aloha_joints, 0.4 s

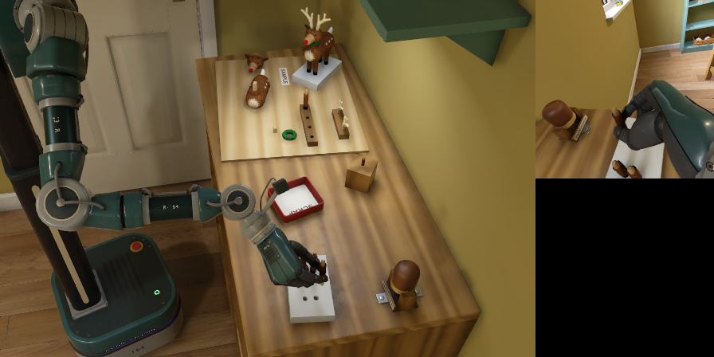R joints -29 48 32 92 0 -53 132, 368 -709 99, 71 -30 -64, -39 -92 1, 2, tips 15 34 124, 17 56 125, 7 45 63, -10 43 56, -22 42 51. Torso joints 821. Base. Camera -16 -1207 1028, 32 61 -72, 88 -47 0
[-0.514, 0.835, 0.562, 1.607, 0.004, -0.926, 2.298, 0.02, 0.015, 0.034, 0.124, 0.017, 0.056, 0.125, 0.007, 0.045, 0.063, -0.010, 0.043, 0.056, -0.022, 0.042, 0.051, 0.821, 0.000, 0.000, 0.000]

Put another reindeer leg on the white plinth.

[-0.496, 0.799, 0.547, 1.547, -0.042, -0.871, 2.315, 0.00, 0.017, 0.045, 0.121, 0.018, 0.045, 0.121, 0.007, 0.045, 0.063, -0.010, 0.042, 0.056, -0.022, 0.042, 0.051, 0.820, 0.000, 0.000, 0.000]
